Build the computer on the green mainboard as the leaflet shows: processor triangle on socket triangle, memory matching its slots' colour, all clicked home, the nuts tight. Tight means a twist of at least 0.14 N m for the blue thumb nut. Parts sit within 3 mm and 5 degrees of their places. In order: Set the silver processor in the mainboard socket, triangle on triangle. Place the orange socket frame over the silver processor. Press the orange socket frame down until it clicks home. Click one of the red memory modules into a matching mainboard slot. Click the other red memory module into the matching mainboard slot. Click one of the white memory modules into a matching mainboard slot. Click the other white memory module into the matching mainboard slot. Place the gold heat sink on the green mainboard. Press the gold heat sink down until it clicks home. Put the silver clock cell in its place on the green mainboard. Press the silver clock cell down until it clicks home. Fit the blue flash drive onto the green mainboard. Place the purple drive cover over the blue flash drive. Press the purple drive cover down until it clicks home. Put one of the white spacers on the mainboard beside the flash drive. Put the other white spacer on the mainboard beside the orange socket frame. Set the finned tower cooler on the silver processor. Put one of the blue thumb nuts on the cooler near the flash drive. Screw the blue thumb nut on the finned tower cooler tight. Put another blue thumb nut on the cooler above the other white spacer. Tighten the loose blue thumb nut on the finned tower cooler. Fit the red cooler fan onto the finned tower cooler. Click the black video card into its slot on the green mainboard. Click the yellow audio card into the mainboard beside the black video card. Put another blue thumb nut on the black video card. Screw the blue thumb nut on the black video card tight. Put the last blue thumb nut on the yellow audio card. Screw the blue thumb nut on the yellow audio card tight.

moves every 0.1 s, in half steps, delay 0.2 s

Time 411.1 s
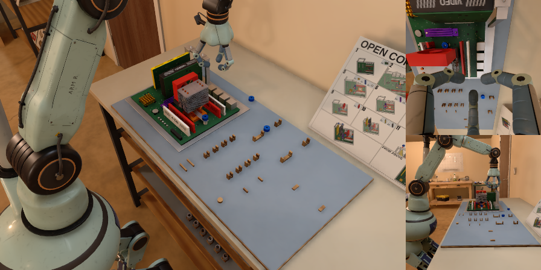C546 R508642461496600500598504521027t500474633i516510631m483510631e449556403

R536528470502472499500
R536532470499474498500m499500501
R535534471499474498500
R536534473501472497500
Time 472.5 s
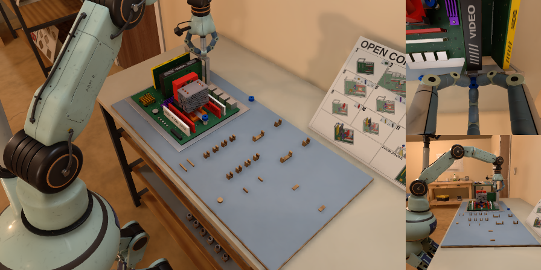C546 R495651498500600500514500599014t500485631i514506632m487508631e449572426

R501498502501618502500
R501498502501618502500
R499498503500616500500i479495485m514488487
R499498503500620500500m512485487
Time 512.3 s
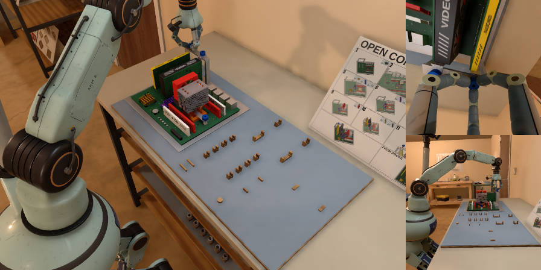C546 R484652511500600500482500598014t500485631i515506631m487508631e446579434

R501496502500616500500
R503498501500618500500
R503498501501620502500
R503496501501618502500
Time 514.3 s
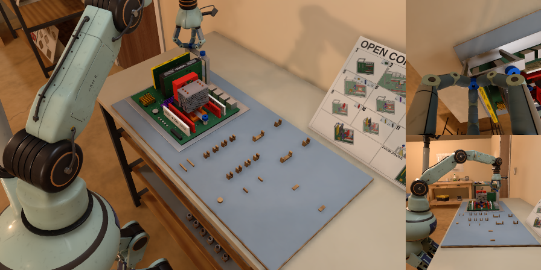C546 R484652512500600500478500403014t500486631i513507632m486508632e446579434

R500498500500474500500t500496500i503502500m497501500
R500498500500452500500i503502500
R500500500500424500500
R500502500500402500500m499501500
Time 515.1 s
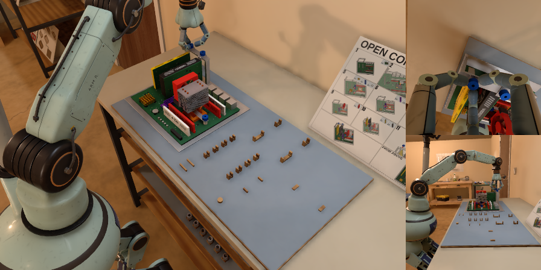C546 R484652512500600500570500428022t500482631i517509632m483509632e446579434

R501500497500388500500
R502500499500386500500m499501501
R500500500500390500500
R500500500500388500500
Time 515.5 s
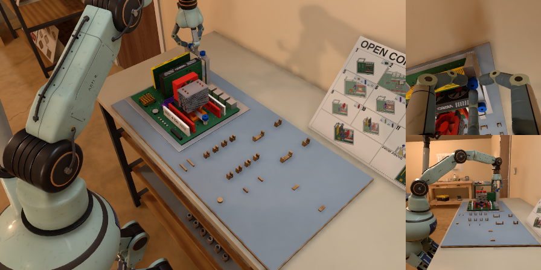C546 R485651512500600500599500516024t500480632i518510632m483510632e446579434

R500500500500388500500
R500500500499388498500
R500500500499388498500
R498500501500388500500
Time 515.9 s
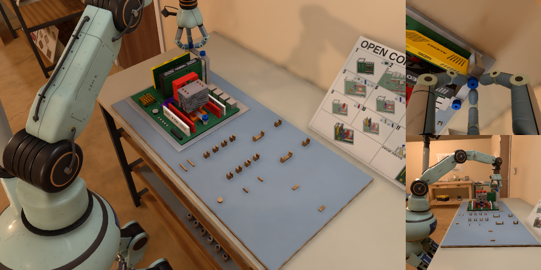C546 R484652511500600500553500585025t500480632i518510632m482510633e446579434

R500500500500388500500
R500500500500386500500
R500500500500388500500
R500500500499388498500
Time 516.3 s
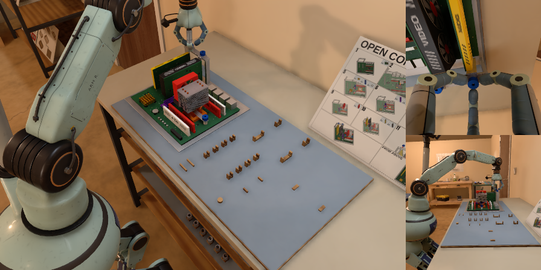C546 R484652512500600500471500596025t500480632i518510632m482510633e446579434

R500500500499390498500
R500500500500390500500
R500500500500388500500
R500500500502386499500
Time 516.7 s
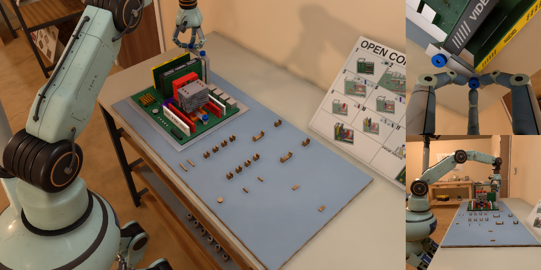C546 R484652512500600500409500541025t500480632i518510632m482510633e446579434

R500500500502390499500
R500500500499388498500
R500500500499388498500
R500500500500396500500
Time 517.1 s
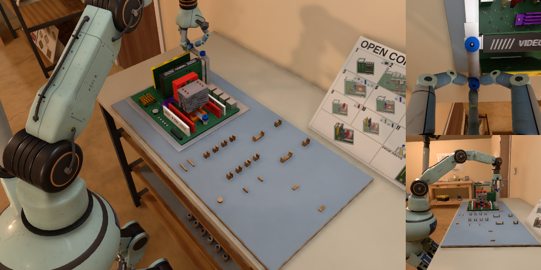C546 R484652512500600500409500459025t500480632i518510632m482510633e446579434

R500500500500434500500
hold
hold
R500500500500500500500
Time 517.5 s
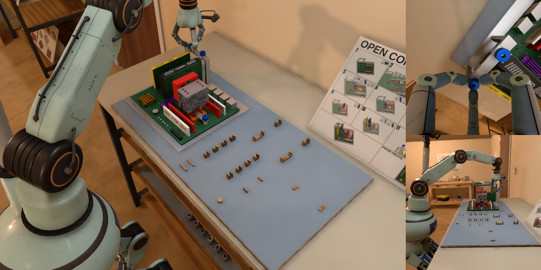C546 R484652512500600500432500427025t500480632i518510632m482510633e446579434

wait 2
R500500500500506500500t500505501i496498501m505497500
R500500500500518500500
R500500500500544500500i496498500
R500500500500574500500t500500499i499499499m501499499
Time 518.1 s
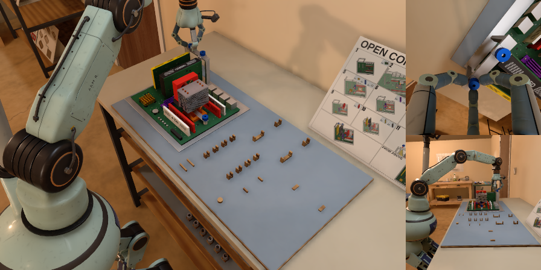C546 R484652512500600500425500434017t500484633i515509633m485508633e446579434

R500500500500598500500t500503497i493496495m507496495
R500500500501610502500t500509493i487493489m513492489
R500500500501616502500t500513491i481491485m518489484
R500498500500620500500m517490486
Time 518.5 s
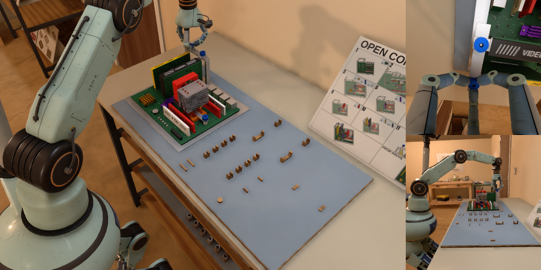C546 R484652511500600500400500492014t500485631i515507632m487508632e446579434

R501498502500620500500t500511493
R501498502500618500500
R501498502501616502500
R501498502501618502500
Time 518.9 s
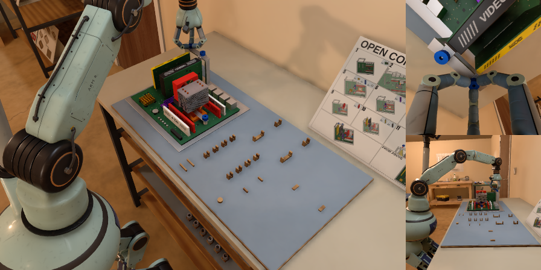C546 R484652511500600500432500573014t500486631i515507632m487508632e446579434

R501498502500616500500
R501498502500616500500
R501498502501618502500
R502498504501616502500
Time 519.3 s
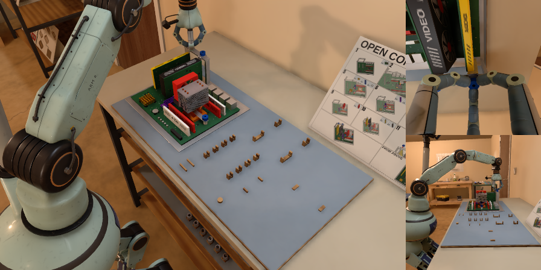C546 R484652511500600500526500597014t500486631i514506632m487508632e446579434

R502498504501618502500
R501498502500618500500
R503498501500618500500
R503498501500618500500
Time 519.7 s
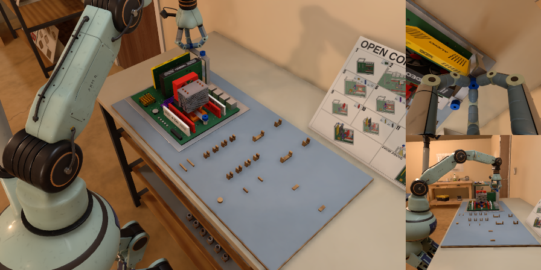C546 R484652511500600500586500551014t500485631i514506632m487507632e446579434

R503498501500620500500
R501498502500618500500
R502498504502618499500t500512492i480496486m515488486
R504498503502620499500
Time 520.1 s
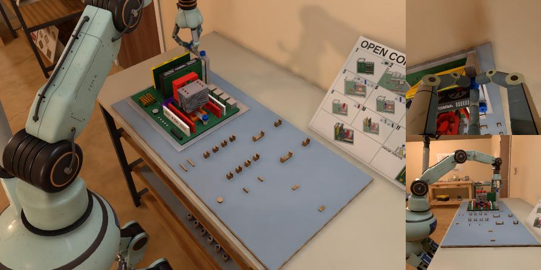C546 R484652511500600499593500465015t500485631i516503632m490511632e446579434

R503498501501618502500t500511492i480500487m512483486
R502496499501616502500t500507495i484505492m507482491
R501496497500618500500i485508493m504479491
R498496496500612500500i486510494m503477491
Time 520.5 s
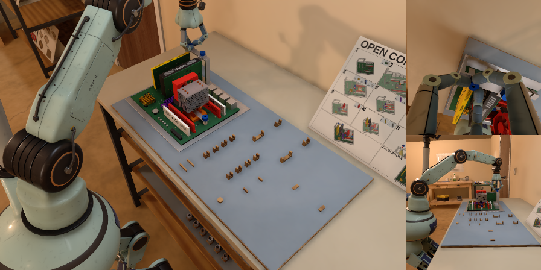C546 R485652512500600500520500402013t500486631i512497629m493516631e446579434

R495496498500568500500t500507495i488512496m502476490
Rt500509496i489512498m503476491
R491496500500504500500t500508497i491512499m502478493
Rt500507497i493512500m501479494
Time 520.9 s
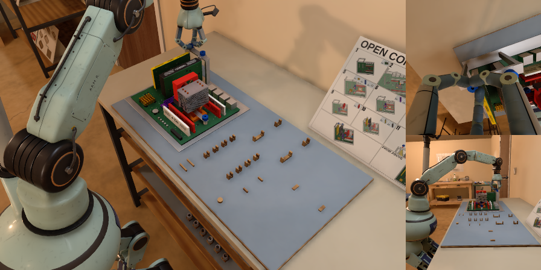C546 R486652512500600500478500402011t500487631i509496629m495516631e446579434

R497500499t500505497i495512500m499482495
hold
hold
hold
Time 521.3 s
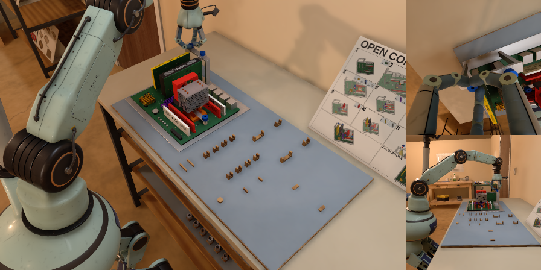C546 R486652511500600500478500402011t500487632i509496629m495516632e447580434

R500500500
hold
Ri495506499m503485495
Rt500506497i496498497m504487495
Ri499493498m504489496
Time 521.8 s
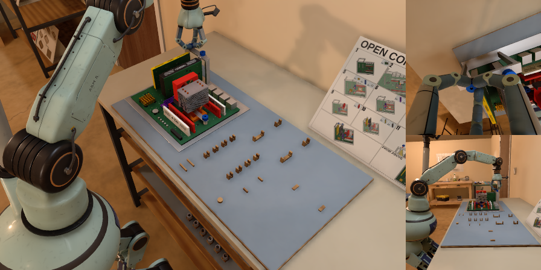C546 R486652511500600500478500402010t500486632i507505630m493515632e447580434

hold
R496500505t500504498i499498499m503495498
R491500505500496500500t500500499i499502500m500499500
R488500504500484500500t500498500i501503500m498501500
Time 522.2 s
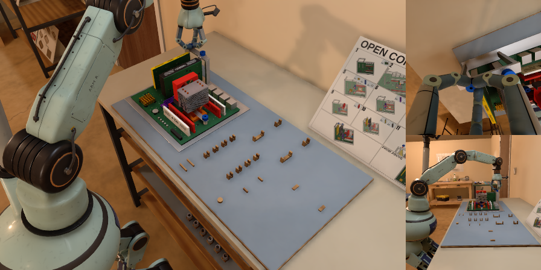C546 R486652511500600500478500403010t500486633i509502630m493515633e447580434

R488500504500466500500t500495500i502504500m496501500
R492502502500442500500t500493500i506506500m492501499
R494502501500414500500t500493499i506507500m491501499
R498500501500398500500t500497500i507507501m491495500
